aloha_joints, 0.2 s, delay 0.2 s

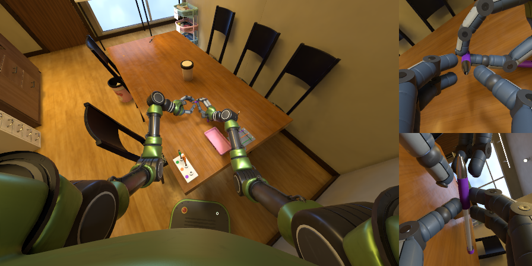R joints -12 21 79 46 -62 -34, 730 67 133, 69 72 10, 16 -29 94, 5, tips 0 -11 145, 12 11 146, -12 10 146. L joints 6 23 90 51 -102 -2, 705 105 143, 71 -63 -32, -66 -42 -63, 18, tips 0 18 145, 12 -17 147, -12 -16 146. Torso joints 519. Base. Camera 104 7 741, 54 5 -84, 9 -100 0
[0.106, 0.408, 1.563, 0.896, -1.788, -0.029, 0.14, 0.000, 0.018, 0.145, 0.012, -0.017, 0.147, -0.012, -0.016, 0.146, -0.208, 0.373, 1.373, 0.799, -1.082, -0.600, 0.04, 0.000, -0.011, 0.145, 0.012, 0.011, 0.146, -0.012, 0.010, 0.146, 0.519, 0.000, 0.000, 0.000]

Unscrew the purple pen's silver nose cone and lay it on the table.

[-0.001, 0.331, 1.763, 0.241, -1.561, -0.814, 0.14, 0.000, 0.018, 0.145, 0.012, -0.017, 0.147, -0.012, -0.016, 0.146, -0.208, 0.373, 1.373, 0.799, -1.082, -0.600, 0.00, 0.000, 0.003, 0.138, 0.012, -0.004, 0.140, -0.012, -0.002, 0.141, 0.519, 0.000, 0.000, 0.000]
